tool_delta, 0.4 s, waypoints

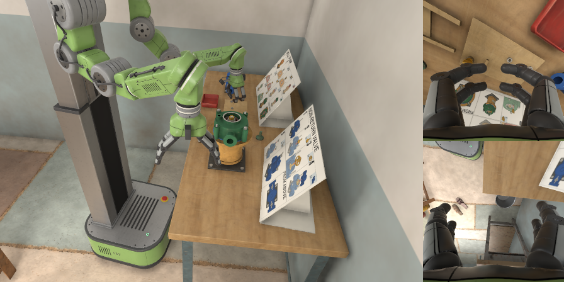R -39 529 588, 0 100 -1, 100 0 5, 126, tips 18 -82 142, 18 82 142, -18 82 142, -18 -82 142. L 164 743 1294, 9 100 3, -35 1 94, 21, tips 19 19 131, 18 -19 131, -18 -19 131, -18 19 131. Base. Camera 836, 3 62 78, 100 -5 0

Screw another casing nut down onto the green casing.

R500500500t500499500i500500500m500500500r500500500 L478552556497499474499t500500501i500500500m500499500r500501500 B500500500
